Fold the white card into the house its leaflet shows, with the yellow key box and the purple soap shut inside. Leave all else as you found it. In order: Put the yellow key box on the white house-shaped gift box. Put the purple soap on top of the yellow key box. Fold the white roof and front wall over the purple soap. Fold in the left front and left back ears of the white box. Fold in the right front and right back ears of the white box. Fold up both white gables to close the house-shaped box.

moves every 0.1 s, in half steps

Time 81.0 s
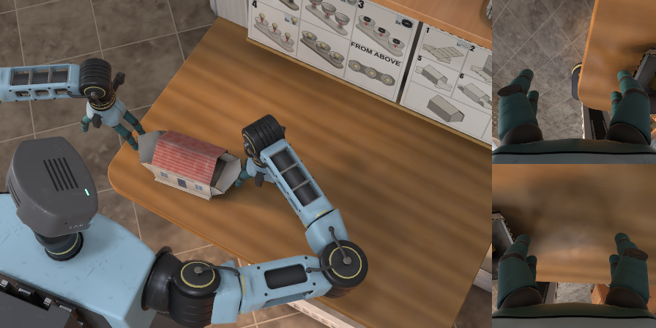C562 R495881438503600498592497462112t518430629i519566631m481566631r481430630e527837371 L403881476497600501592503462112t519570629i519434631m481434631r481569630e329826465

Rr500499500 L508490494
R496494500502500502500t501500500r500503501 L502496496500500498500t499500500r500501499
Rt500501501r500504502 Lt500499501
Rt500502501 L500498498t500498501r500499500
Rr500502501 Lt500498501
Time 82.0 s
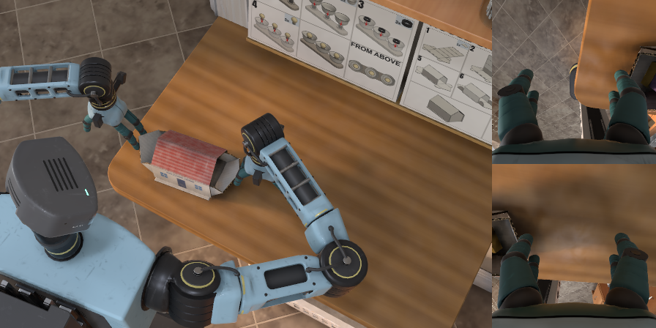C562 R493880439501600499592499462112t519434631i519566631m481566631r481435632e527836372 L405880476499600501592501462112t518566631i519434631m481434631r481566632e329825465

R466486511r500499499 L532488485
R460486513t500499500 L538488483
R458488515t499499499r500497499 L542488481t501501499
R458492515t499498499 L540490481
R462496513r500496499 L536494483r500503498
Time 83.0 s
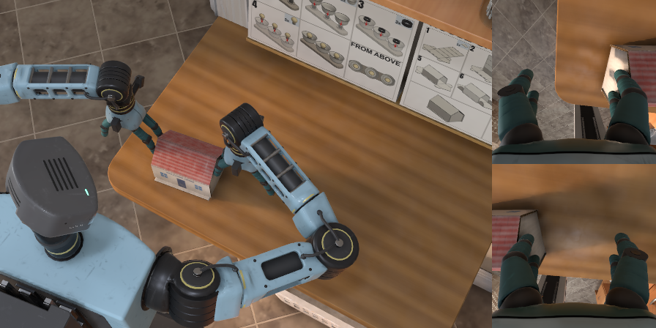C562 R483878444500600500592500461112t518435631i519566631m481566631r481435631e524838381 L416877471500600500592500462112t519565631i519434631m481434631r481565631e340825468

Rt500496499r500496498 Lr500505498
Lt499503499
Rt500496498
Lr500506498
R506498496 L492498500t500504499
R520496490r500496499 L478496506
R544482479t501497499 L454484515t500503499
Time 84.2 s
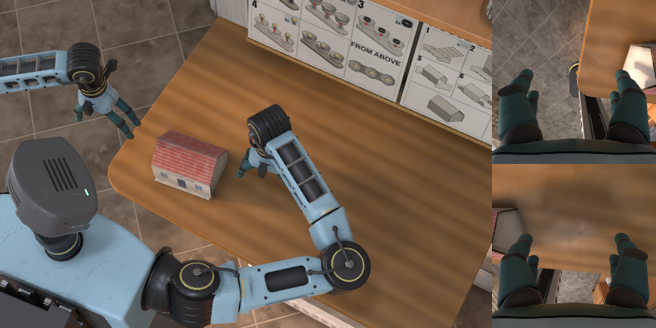C562 R498868437500600501592501462112t519434631i519566631m481566631r481434631e529832369 L401867477501600500592500462112t519566631i519434631m481434631r481567631e326821463

R518480492
L492494502
hold
hold
hold
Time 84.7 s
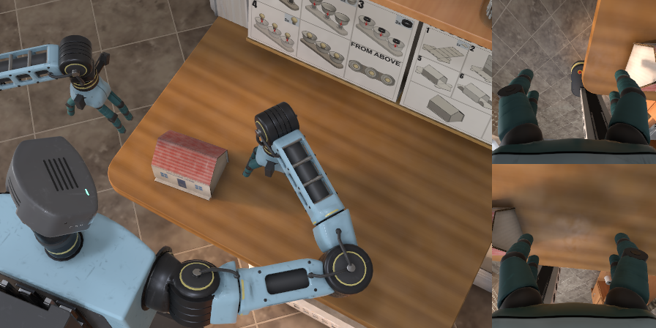C562 R500865436500600500592500462112t519434631i519566631m481566631r481434631e529831368 L398865478500600500592500462112t519566631i519434631m481434631r481567631e324821463

hold
hold
hold
hold
hold
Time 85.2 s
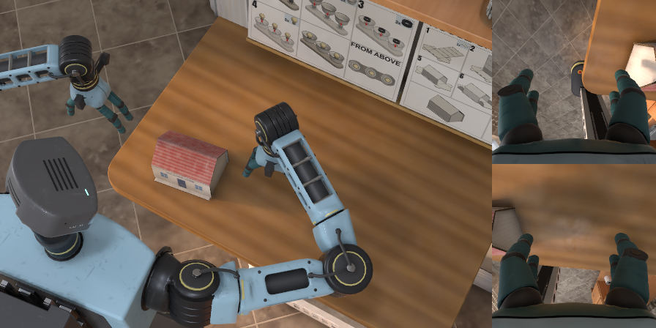C562 R500865436500600500592500462112t519434631i519566631m481566631r481434631e529831368 L398865478500600500592500462112t519566631i519434631m481434631r481567631e324821463

hold
hold
hold
hold
hold
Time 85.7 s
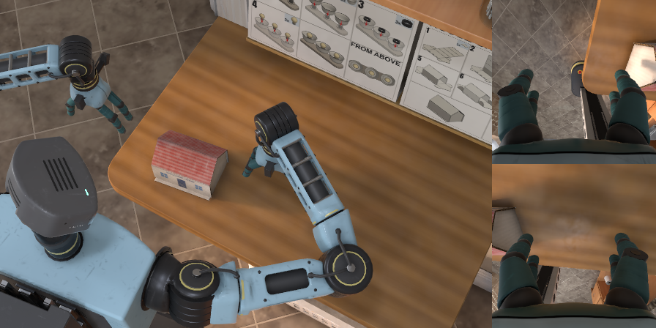C562 R500865436500600500592500462112t519434631i519566631m481566631r481434631e529831368 L398865478500600500592500462112t519566631i519434631m481434631r481567631e324821463

done
